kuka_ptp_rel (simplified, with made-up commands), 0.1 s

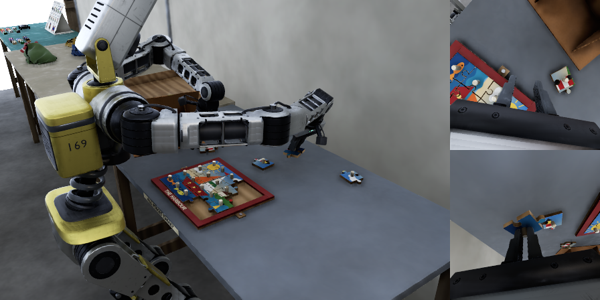R joints 85 26 -93 53 -63 71 -70, 589 -118 879, 0 50 -87, -100 -2 -1, 10. L joints 101 19 -110 106 104 -92 21, 342 101 879, -18 33 -92, 88 47 0, 34. Torso joints 360. Base. Camera -243 -1065 1486, 46 77 -44, 85 -53 -4

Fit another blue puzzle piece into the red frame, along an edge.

R: PTP_REL {A1 0.03, A2 0.96, A3 0.07, A4 3.15, A5 -0.07, A6 3.82, A7 -6.70}
R: GRIP(0.0)
L: PTP_REL {A1 0.05, A2 2.94, A3 -0.64, A4 -1.52, A5 -1.81, A6 1.15, A7 -4.17}
